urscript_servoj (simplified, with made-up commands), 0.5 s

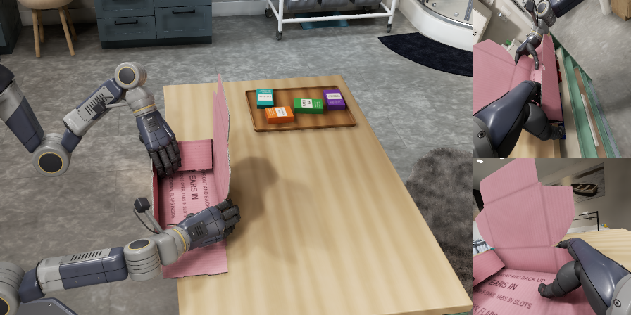R joints 23 21 -19 79 75 -45 -18, 613 -97 891, 30 81 -50, 90 -7 43, 65, tips 17 7 124, 21 86 125, 3 89 125, -12 90 122, -27 79 111. L joints -14 33 17 97 24 -109 -63, 492 101 885, 12 6 -99, -33 95 2, 63, tips 15 -8 125, 21 -85 125, 4 -86 125, -13 -87 122, -28 -88 109. Torso joints 533. Base. Camera 524 -1054 1783, 12 79 -61, 99 -14 1
right: servoj([0.3946, 0.3691, -0.3368, 1.3823, 1.3161, -0.7807, -0.3210])
right: rq_move(81)
right: set_thumb([0.017, 0.007, 0.124])
right: set_index([0.021, 0.086, 0.125])
right: set_middle([0.003, 0.089, 0.125])
right: set_ring([-0.012, 0.090, 0.122])
right: set_little([-0.027, 0.079, 0.111])
left: servoj([-0.2411, 0.5800, 0.2894, 1.6879, 0.4261, -1.8963, -1.1022])
left: rq_move(88)
left: set_thumb([0.015, -0.008, 0.125])
left: set_index([0.021, -0.085, 0.125])
left: set_middle([0.004, -0.086, 0.125])
left: set_ring([-0.013, -0.087, 0.122])
left: set_little([-0.028, -0.088, 0.109])
set_torso([0.533])
set_base([0.000, 0.000, 0.0000])

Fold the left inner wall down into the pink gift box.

right: servoj([0.3888, 0.3649, -0.3392, 1.3553, 1.3315, -0.7772, -0.3675])
right: rq_move(63)
right: set_thumb([-0.004, -0.002, 0.120])
right: set_index([0.020, 0.084, 0.126])
right: set_ring([-0.012, 0.089, 0.122])
left: servoj([-0.2192, 0.5816, 0.2975, 1.7009, 0.4485, -1.9099, -1.1382])
left: set_ring([-0.012, -0.085, 0.122])
left: set_little([-0.028, -0.087, 0.109])
set_base([0.000, 0.000, -0.0001])
